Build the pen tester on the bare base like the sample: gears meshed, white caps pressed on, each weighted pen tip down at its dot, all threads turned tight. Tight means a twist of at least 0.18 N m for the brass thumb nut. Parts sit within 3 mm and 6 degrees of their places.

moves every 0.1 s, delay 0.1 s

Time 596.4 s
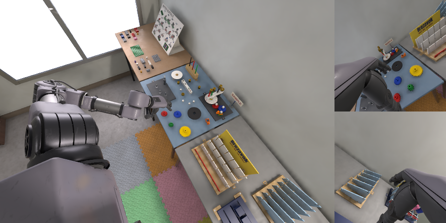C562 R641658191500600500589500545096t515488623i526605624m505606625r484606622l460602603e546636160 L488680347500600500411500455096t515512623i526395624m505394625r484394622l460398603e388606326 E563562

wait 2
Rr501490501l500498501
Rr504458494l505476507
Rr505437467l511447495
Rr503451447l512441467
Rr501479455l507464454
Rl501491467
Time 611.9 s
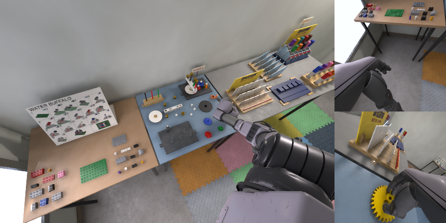C560 R613728375500600500597500523029t515525624i522568625m505569625r489540566l473538559e597635300 L473701165554584502578451462096t515512623i526395624m505394625r484394622l460398603e519611103 E447560

R498502497500500500500t502521494i499490497m500491496
R491495495500496500500t502516495i499492498m500493497r500500497l500500498
R481488491500492500500i499493499m500494499r500500497l500500498
R472484487500487500500i499492499r500500497l500500498
R466485484500484500500t501513496i499491498m500493498r500500497l500500498
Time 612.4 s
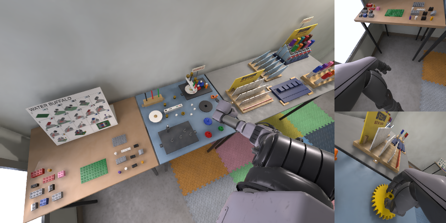C560 R608725372500600501595499530013t516535622i522563625m505563624r489540561l473538556e603633296 L473701165554584502578451462096t515512623i526395624m505394625r484394622l460398603e519611103 E447560

R463487482500482500500t501514496i499490497m500491497r500501497l500501498
R461488482499481500500t501515495i499490497r500501497l500501498
R461490482499481500500
R462490483500482500500t502516495r500501498l500501498
R461491482500482501500
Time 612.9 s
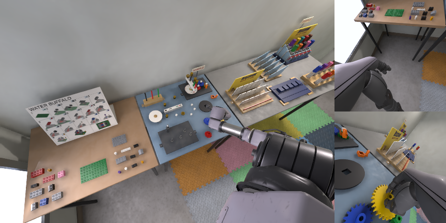C560 R589719363501600500581499559013t515534623i522562625m505562624r488541557l473539553e609633287 L473701165554584502578451462096t515512623i526395624m505394625r484394622l460398603e519611104 E447560

R461492483500482501500
R461493483500481500500r500501500l500501499
R460493482500481500500
R460493482499481501500
R461493483499482501500
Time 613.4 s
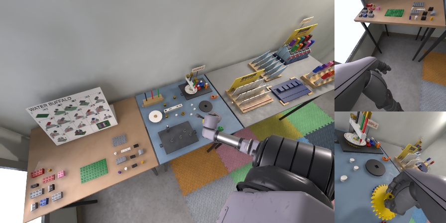C560 R569715354501600501558499582013t515534623i522562625m505562624r488542556l472540551e606638276 L473701165554584502578451462096t515512623i526395624m505394625r484394622l460398603e519611104 E447560

R461494483500482500500
R461495482500482500500
R462496482500482500500
R461495483500482501500
R461496482500482501500
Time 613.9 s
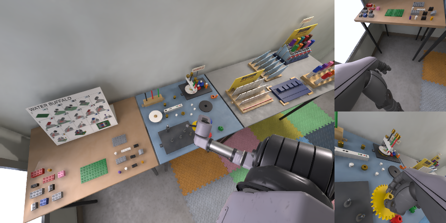C560 R549712345501600500529499596013t515534623i522562625m505562624r488543556l472540551e598645265 L473701165554584502578451462096t515512623i526395624m505394625r484394622l460398603e519611104 E447560

R461497482500482501500
R461498482500482500500
R460498482500481500500
R461499482499482500500
R460501482499482501500
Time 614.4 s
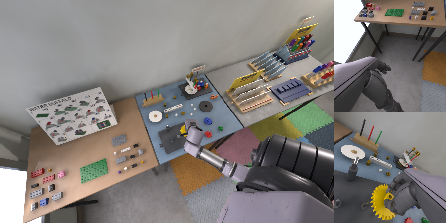C560 R528710336501600501496499600013t515534623i522562625m505562624r488543556l472540551e585650253 L473701165554584502578451462096t515512623i526395624m505394625r484394622l460398603e519611104 E447560

R461503483500482501500
R461505482500481500500
R466507484500484500500
R473508488500487501500
R486506493500492501500
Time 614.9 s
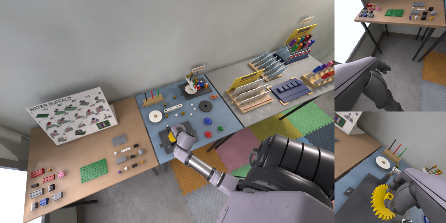C560 R509713328501600501467500594013t515534623i522562625m505562624r488543556l472540551e573652246 L473701165554584502578451462096t515512623i526395624m505394625r484394622l460398603e519611104 E447560

hold
R500501500
hold
hold
R502502499500499501500
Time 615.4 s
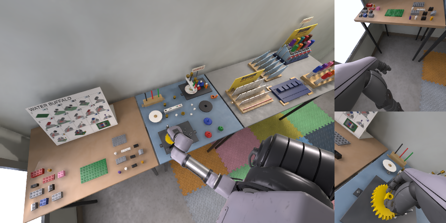C560 R507714326500600501462499593013t515534623i522562625m505562624r488543556l472540551e572652246 L473701165554584502578451462096t515512623i526395624m505394625r484394622l460398603e519611104 E447560

R503504498
R503506498500499501500
R501506499
R500508500
R500511500
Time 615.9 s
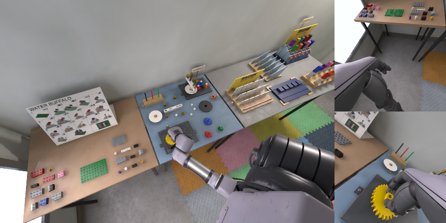C560 R508716326499600501461499592013t515534623i522562625m505562624r488543556l472540551e574652246 L473701165554584502578451462096t515512623i526395624m505394625r484394622l460398603e519611104 E447560

R500515500
R500516500
R500514500
R500510500
R500506500
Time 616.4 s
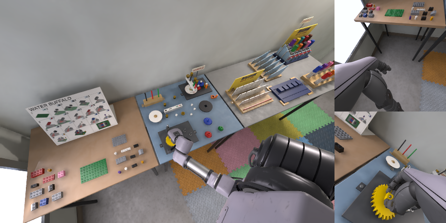C560 R508724326499600501461499592013t515534623i522562625m505562624r488543556l472540551e572652247 L473701165554584502578451462096t515512623i526395624m505394625r484394622l460398603e519611104 E447560

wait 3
Rt501508498i500495499m500496499
Rt500499500i500499500m500499500
Ri500501500m500501500
R500500500
Rt500500499i500501500m500501500
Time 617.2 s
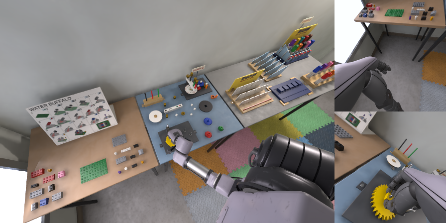C560 R508724326498600501461499592017t515532623i522564625m505564625r488543556l472540551e572652247 L473701165554584502578451462096t515512623i526395624m505394625r484394622l460398603e519611104 E447560

Rt500499500i500501500m500501500
Ri500502500m500502500
R500498501t500499500
R501489501t500496500i500503500m500503500r500499503l500499502
R505479501500501500500t500495501r500499505l500499504
R521476504500505500500i500502500r500498506l500499504
R539480507500509499500t500497500m500501500r500499505l500499505
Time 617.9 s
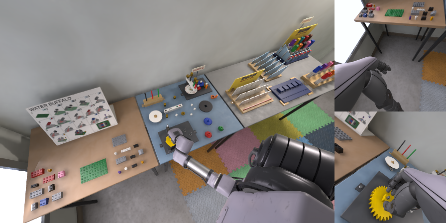C560 R509719326498600501462499593025t515527624i522567625m505567625r488541560l472539554e576651247 L473701165554584502578451462096t515512623i526395624m505394625r484394622l460398603e519611103 E447560

R552486510500512499500t500498500i500501500r500499504l500499504
R554492511499513500500r500500503l500499503
R556496512500514500500l500499502
R557499512500514499500r500500501
R556502511500513499500
